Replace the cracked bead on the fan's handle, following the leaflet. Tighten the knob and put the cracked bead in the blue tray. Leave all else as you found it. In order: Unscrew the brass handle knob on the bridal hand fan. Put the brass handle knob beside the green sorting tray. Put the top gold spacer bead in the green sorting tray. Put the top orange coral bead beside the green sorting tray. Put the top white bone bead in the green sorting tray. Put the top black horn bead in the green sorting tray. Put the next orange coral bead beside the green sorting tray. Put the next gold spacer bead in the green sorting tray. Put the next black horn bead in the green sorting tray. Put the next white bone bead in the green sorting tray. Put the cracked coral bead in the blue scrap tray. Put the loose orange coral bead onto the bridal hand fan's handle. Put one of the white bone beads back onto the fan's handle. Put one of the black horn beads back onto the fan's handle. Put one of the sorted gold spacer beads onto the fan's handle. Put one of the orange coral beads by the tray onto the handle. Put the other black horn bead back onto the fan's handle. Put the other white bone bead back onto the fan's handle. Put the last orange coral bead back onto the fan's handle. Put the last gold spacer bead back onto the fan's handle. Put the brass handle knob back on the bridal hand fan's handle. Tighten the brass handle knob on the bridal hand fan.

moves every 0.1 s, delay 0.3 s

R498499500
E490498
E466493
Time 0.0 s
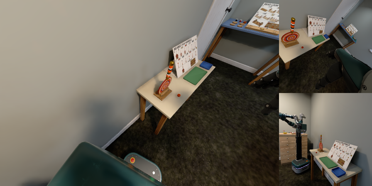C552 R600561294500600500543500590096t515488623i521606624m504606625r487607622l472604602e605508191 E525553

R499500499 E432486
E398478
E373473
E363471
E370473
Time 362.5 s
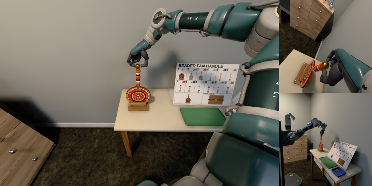C542 R496557368501600500400501496017t516524606i517568608m507545563r490542556l478542551e570509309 E475542

R498500498499458501500i500500499m500500506l501498506
R498500498499468500500m499500506l500499503
R499499497500475500500m499500505r500500502l501498504
R499498497500476499500m500500504r500500502l501499503e477520514
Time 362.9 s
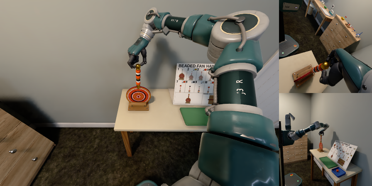C542 R496557367499600500426499433019t517524606i517570608m507544568r491541561l478541554e556515319 E475542

R499499498500482499500l501499503e485524514
Rm500500501r499500502
Rr499500502l500500501
R500499497500500500500r500500502l500500501
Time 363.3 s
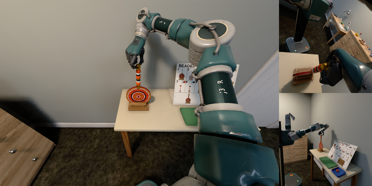C542 R496557367499600500451500413019t517524606i517570608m506544574r491541564l479539558e548522324 E475542

Rt500501500
Rt501505500i501495500
R499499499500501500500
Ri501495500
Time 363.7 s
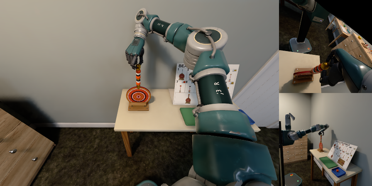C542 R496557367499600500453499412018t517524606i517570608m506544574r490541566l479539560e547522324 E475542

Rt500502500i500495500
Rt500499499i500498499
Rt500503498i501495497m500500498r500500497l500500498
Rt500507497i501492496m500500497l501500497
Rm500500497
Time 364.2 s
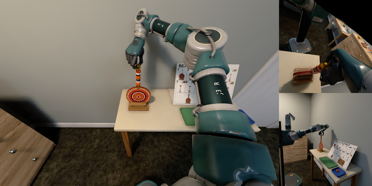C542 R496557367499600499452499412013t517527606i517565608m506544574r490541566l479539560e547522324 E475542

R500499498501513499500t501509497i502490496m500500497r500500497l501501497e511495496
R501500499501533499500m500500497
R502500499501548499500m500500497r500500497l500500498
R502500499501553500500m500500497r500500497l500500498
R501500499501553500500m500500497l500500498
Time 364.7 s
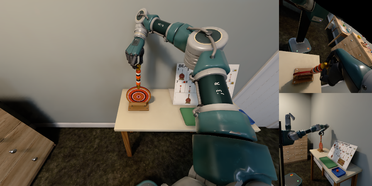C542 R496557367500600500442500419011t517528606i518564607m506544570r490541562l479539556e553520322 E475542

R501501499501553500500m500500497r499501497l500501498
R501501498501553500500
R501501498501554499500m500501498l500501498e526481470
R501501498501547500500
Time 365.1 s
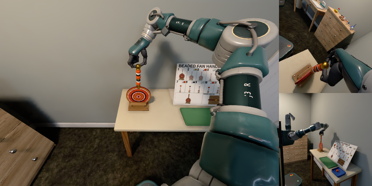C542 R496557368500600500403500478011t517529606i518564607m506544566r491541559l479540553e572515312 E475542

R501500498501536500500m500501498r500501499l500501499
R499501498500528499500e489466477
R498502497500526499500e465446468
R500501497500521499500e459448467
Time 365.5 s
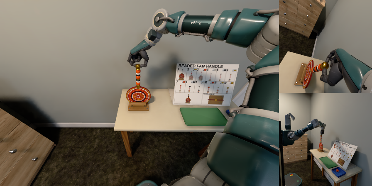C542 R497556368499600500410499544011t517529606i518564607m506545564r490541557l478541551e578506302 E475542

R500501498501512499500
hold
hold
hold
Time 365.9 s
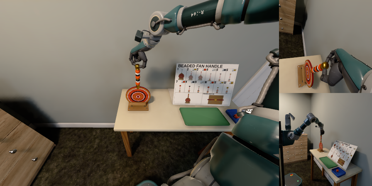C542 R497556368499600499429500570011t516529607i518564607m506545563r490542557l478542551e566489291 E475542

R499501498500499499500t501505498i500495498
R499501498500495499500t499500500i500499500
R498501498499478500500t500499500i500501500
R498501499499460500500t500498500i500502500
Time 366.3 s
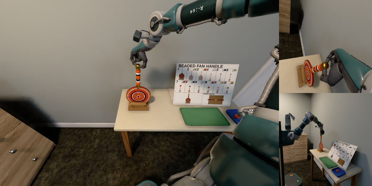C542 R497556368499600500430499571011t517529607i518564607m506545563r490542557l478542551e566489291 E475542

R499501500499450501500t500497500i500502500
R499500500500447501500t499497500i500502500
R498499498499446501500t499497500i500503500
R498498498499446501500t500498500m500499505r500498503l500499501
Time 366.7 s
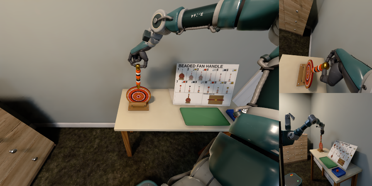C542 R497557368500600499405500533015t517526607i518567608m506545562r490542557l478542551e573502302 E475542

R498498498499447501500i499502500m500499506r500498506l501498505e461522533
R498499498499449501500t501500500m500500506l500499504
R498500497499458501500m500500506l500499503
R498499497499468500500m500500505r500500502l500500502
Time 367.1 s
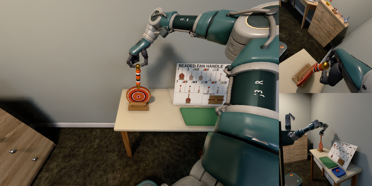C542 R496556368500600500408500460019t516523607i518570608m506544566r490540559l478540553e564512315 E475542

R499499497499474499500m500499504r500500502e471511512
R498499497500476499500r500500502l501500502e477521515
R498500498500483500500m500500501r500500502e486522513
R500500499500492500500r500500502l500500502
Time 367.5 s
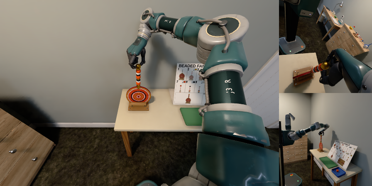C542 R496557367499600500439499421018t517524607i517570608m506544573r490540563l478540557e550517321 E475542

hold
hold
Rt500501500
Rt501505500i501495500l501499501
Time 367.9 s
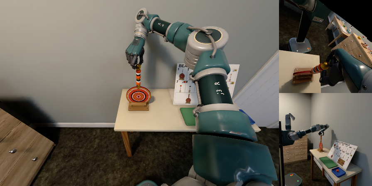C542 R496557367499600500453499412018t517524607i517570608m506544574r490540566l478540559e547522324 E475542

R499500499500501499500
Ri500495500
Rt499500500i500499500
Rt499501498i500497498r500500499l500500499
Rt500505497i501493497m500500497r500500497l500500497
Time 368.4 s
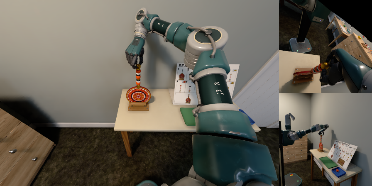C542 R496557367500600500452500412013t518527607i518567608m506544574r490540566l479539560e547522324 E475542

Rt501508497i502491496l501500497
R500499498500504500500t500505498i501493497m500500497r500500497
R501499499501521500500t501504499i501495498m500500497r500500497l501501497
R501500499501539500500t500503499i500496499m500500497e540490486
R502499499501550500500t501503499i501496499m500500497r500500497l500500498
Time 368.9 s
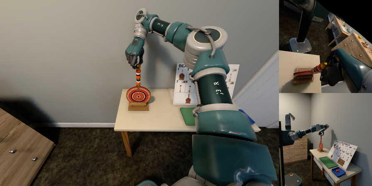C542 R496557367500600500450500413012t517528606i518565607m506544571r490540563l479539557e548522324 E475542

R501500499501553500500t501504499i501494499m500500497r500500497l500500498
R501500499501554500500t501505499i501493498m500500497l500500498e547491474
R501500498501554500500t501506498i501493497m500500497r500501498l500501498
R501500499501554500500t501507497i501492496m500500497r500501498
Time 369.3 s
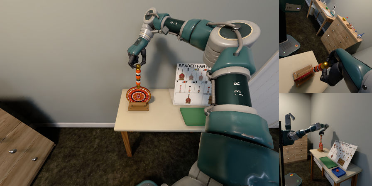C542 R496557368501600500409500458011t517529606i518565607m506544567r490540560l479539554e565517317 E475542

R501500499501552500500t502508497i502491496m500501498l500501499e521477470
R501500499501543500500r500501499l500501499
R500500498501532499500m500501499
R498501497501526499500r499501499l500501499e481460475
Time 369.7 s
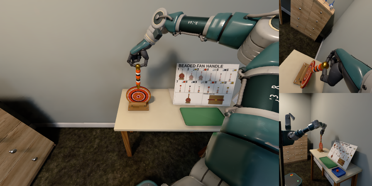C542 R497557368500600499405500531011t517529606i518565607m506544564r490540557l479540552e577510305 E475542

R499501497500524499500e461445466
R500500498500517499500e464457472
R500500498500508499500r500502499
hold
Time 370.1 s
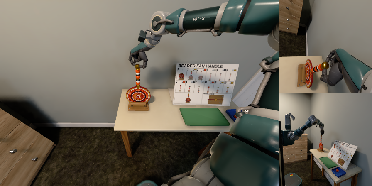C542 R497557368499600499425500566011t516529606i518564607m506545563r490541556l478542551e570494294 E475542

hold
Rt501504498i500495498
R499500498500495500500t500501500i500499500r500499500
R498500498500478500500t500499500i500501500
